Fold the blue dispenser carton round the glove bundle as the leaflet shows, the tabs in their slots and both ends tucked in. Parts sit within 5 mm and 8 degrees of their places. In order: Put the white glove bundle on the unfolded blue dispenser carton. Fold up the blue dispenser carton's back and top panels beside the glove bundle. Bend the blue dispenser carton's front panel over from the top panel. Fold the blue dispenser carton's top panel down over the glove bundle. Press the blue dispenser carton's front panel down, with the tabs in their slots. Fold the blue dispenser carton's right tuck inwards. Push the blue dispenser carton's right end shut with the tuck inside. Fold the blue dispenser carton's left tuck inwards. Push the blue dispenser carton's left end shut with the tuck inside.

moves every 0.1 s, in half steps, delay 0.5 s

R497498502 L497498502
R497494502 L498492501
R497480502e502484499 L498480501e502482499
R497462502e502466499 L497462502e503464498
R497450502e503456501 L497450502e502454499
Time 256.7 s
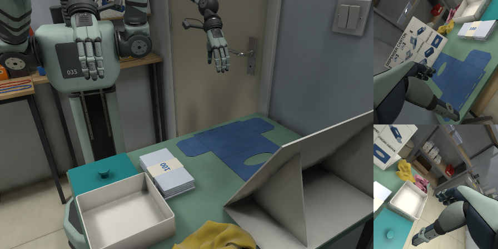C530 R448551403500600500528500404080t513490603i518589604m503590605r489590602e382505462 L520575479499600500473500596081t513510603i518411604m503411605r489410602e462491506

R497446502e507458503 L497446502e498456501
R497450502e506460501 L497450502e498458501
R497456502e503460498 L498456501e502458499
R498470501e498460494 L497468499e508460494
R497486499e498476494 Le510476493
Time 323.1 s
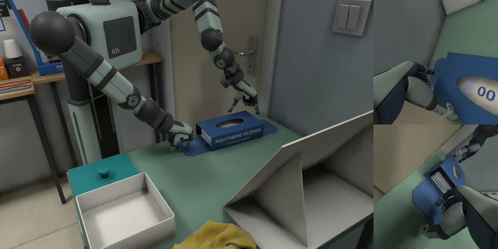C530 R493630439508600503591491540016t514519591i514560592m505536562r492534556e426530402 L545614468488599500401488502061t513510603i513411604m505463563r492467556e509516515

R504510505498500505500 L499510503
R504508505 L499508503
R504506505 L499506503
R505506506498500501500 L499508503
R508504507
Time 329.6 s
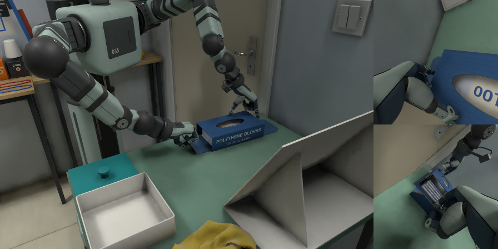C530 R499628441533593516584464540000t515529589i516540591m505537559r492534553e421542398 L545618468487599500401487501060t514510602i513411604m505463563r492467556e510519514

R527472516490500520500i504485486m500500498r500500498
R531472519493500519500
R533476518493500514500e535474528
R530482517495500509500m500501499r500501499
R525488515496500506500
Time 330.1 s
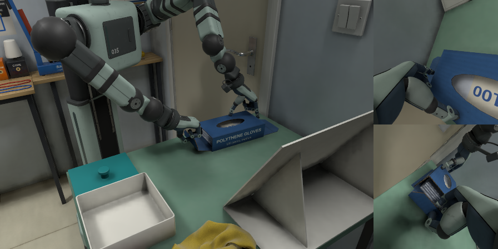C530 R501625442518598509589480542000t515529589i516540591m505537555r492534550e427533402 L545618468487599500401487501060t513509603i513411604m505463563r492467556e510519514

R516496510
hold
R502502504t502516492r500501499
hold
hold
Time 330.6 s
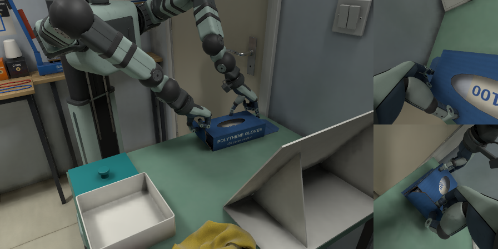C530 R507619445506600503591494542000t515529589i516540591m505538553r492534548e436523409 L545618468487599500401487501059t513508603i513411604m505463563r492467556e510519514

hold
Lt502498500
hold
Lt502497500
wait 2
R496504502t502514493i504485487
R496504500502498499500t501507498i502493495
R496504502t500499500i500500501
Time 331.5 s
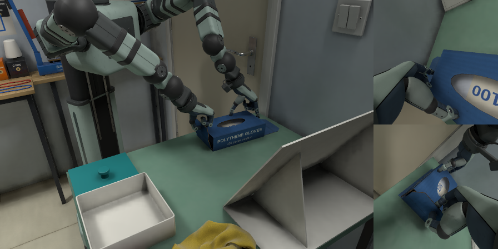C530 R509618446505600502591495542000t515529589i516540591m505538553r492536547e438522411 L545618468487599500401487501059t513509603i513411604m505463563r492467556e510519514

R496502502i500501500
R496502500t500499500i500501500
R494502501501500497500t500499500i500501500
R493498499502500495500t500498500i499502501 Lt503497501
R492492497502500495500t500494500i499506500m500500501r500500501
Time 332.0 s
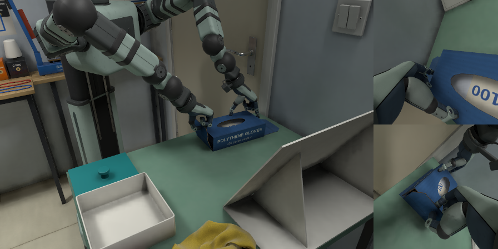C530 R508618445505600502590495542000t515529589i516540591m505538553r492536547e437523410 L545618468487599500401487501058t513508602i513411604m505463563r492467556e510519514

R487486495504500494500t499490500i498512500m500501503r500499504
R482484495505500491500t499487501i498515500m500500504
R476484491506500488500t499492501i499512500m500498506r500499505
R470488488507500486500m500498506r500499504
R462496485508500483500t500501500m500499504r500499504 Lt503497500
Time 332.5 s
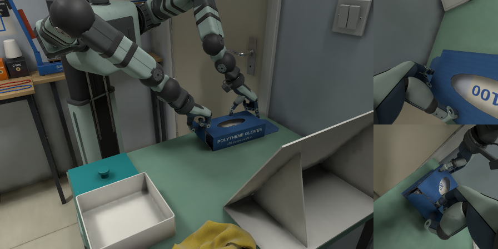C530 R507618445507600503590493543001t515527590i516542592m505538553r492536547e436523409 L545618468487599500401487501059t513508602i513411604m505463563r492467556e510519514

R457504483507500486500t500502500m500500503
R457510483506500488500t500503500
R465508488506500488500t500503500
R481506493t501503500
R495502498t501503500
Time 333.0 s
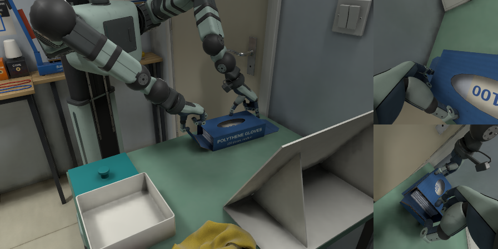C530 R502615443516598508589483542021t513514591i514558592m505537560r492534553e426524404 L545618468487599500401487501059t513509603i513411604m505463563r492467556e510519514

hold
Rt500502500
hold
hold
hold
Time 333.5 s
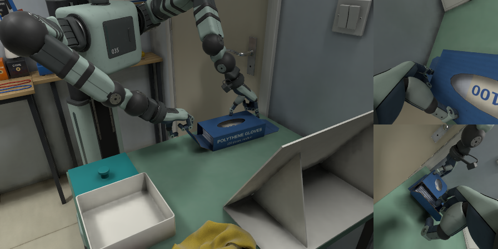C530 R493616438526596513587471541017t514517591i514559592m505536562r492534555e414529398 L545618468487599500401487501058t513508602i513411604m505463563r492467556e510519514

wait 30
R499510503502500495500
R498522501504500489500
R500524500
R505520502
R515510508498500505500
R520502510493500512500
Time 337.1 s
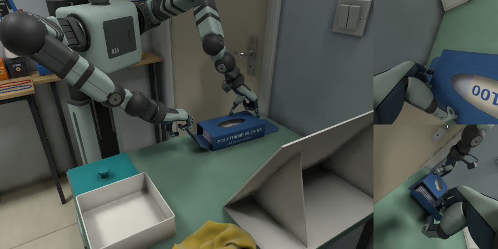C530 R493616438526596513587471541015t514520591i514559592m505536563r492534555e414529398 L545618468487599500401487501059t513509602i513411604m505463563r492467556e510519514

R526496512492500515500
R528494513492502517500i499500500
R529496515493502514500
R527496514495500509500i499501500
R520500510501500497500
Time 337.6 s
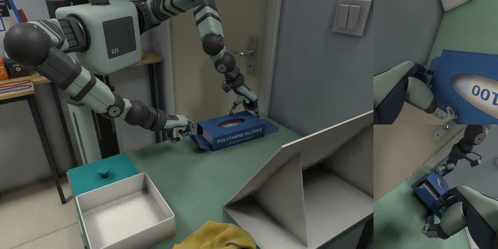C530 R494621439529595514586468540015t514520591i514558592m505536563r492534555e416534397 L545618468487599500401487501059t513508602i513411604m505463563r492467556e510519514

R512506507506500484500
R504510505512500474500
R501512502516500468500
R501514502516500464500
R503512501514500465500
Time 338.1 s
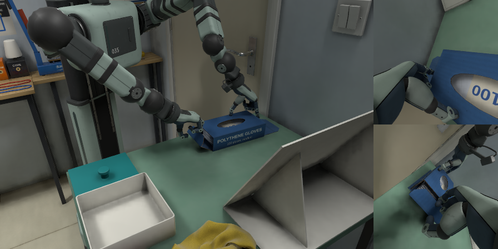C530 R501621442517598508589481541014t514520591i514558591m505536563r492534555e427528403 L545618468487599500401487501059t513509602i513411604m505463563r492467556e510519514

R504512503514500465500
R506510504514500465500
R504510505513500467500
R504508505511500473500
R504504503508498483500
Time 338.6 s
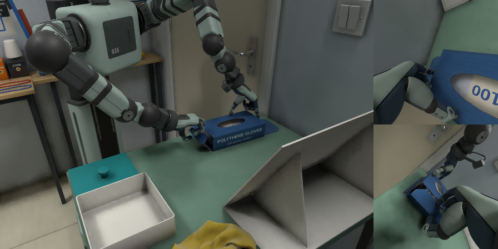C530 R504623443539590519582457538015t514520591i514559591m505536563r492534555e422541399 L545618468487599500401487501059t513508602i513411604m505463563r492467556e510519514

hold
hold
hold
hold
Ri500499501
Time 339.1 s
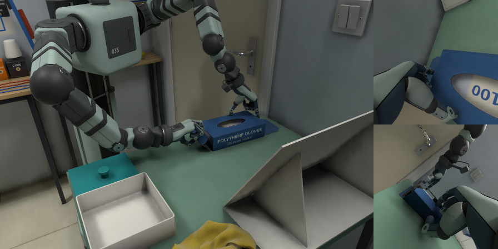C530 R505625444563572529565430530015t514520591i514559591m505536563r492534555e420559399 L545618468487599500401487501059t513508602i513411604m505463563r492467556e510519514

hold
hold
hold
hold
hold
Ri500500499
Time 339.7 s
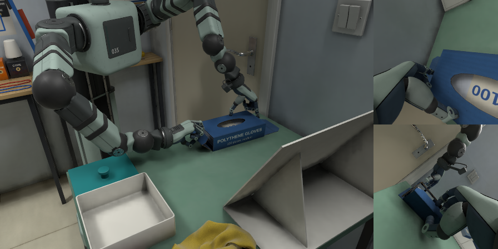C530 R506625444565569530563428530015t514520591i514559592m505536563r492534555e420561400 L545618468487599500401487501059t513508602i513411604m505463563r492467556e510519514

Rt500502500i500497500
Rt501505500i501494500
R502498504i501495500
Rt500504500
Rt500501498i501497498
Rt500501498i501496498m500500498r500500499
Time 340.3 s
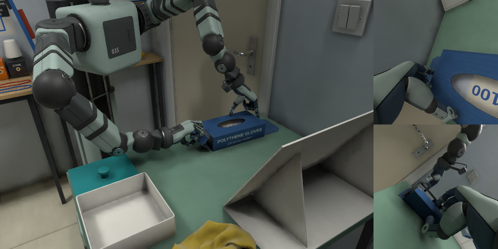C530 R506625444565570530563428530014t514520591i514558592m505536563r492534555e420561400 L545618468487599500401487501059t513508602i513411604m505463563r492467556e510519514

Rt500502499r500500498
R502498504i500497500m500500498
R504496503t501503499m500500498e496504500
R504494505t501504499i500498500r500501499 Le504512498
R504496505i500497499
